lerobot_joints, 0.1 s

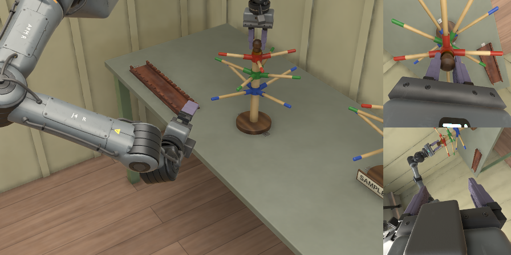R joints -35 73 6 105 -45 57 126, 308 -307 410, 11 98 -18, -33 -13 -93, 94. L joints 96 44 -123 102 -61 -1 -127, 460 272 329, 0 0 -100, -100 7 0, 30. Torso joints 619. Base. Camera 494 -1316 1156, -13 79 -59, 99 14 -3
{"right_j1.pos": -35.1, "right_j2.pos": 73.2, "right_j3.pos": 5.8, "right_j4.pos": 105.0, "right_j5.pos": -44.9, "right_j6.pos": 57.2, "right_j7.pos": 126.3, "right_grip.pos": 100, "left_j1.pos": 96.5, "left_j2.pos": 44.2, "left_j3.pos": -123.3, "left_j4.pos": 102.3, "left_j5.pos": -60.9, "left_j6.pos": -1.4, "left_j7.pos": -127.5, "left_grip.pos": 32, "t1.pos": 619.2, "forward.pos": 0.0, "left.pos": 0.0, "turn_left.pos": 0.0}

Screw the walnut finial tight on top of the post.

{"right_j1.pos": -34.8, "right_j2.pos": 73.2, "right_j3.pos": 5.5, "right_j4.pos": 104.8, "right_j5.pos": -44.8, "right_j6.pos": 57.2, "right_j7.pos": 126.2, "right_grip.pos": 100, "left_j1.pos": 97.8, "left_j2.pos": 43.3, "left_j3.pos": -125.5, "left_j4.pos": 102.3, "left_j5.pos": -59.3, "left_j6.pos": -0.6, "left_j7.pos": -152.4, "left_grip.pos": 0, "t1.pos": 620.0, "forward.pos": 0.2, "left.pos": 0.0, "turn_left.pos": 0.0}
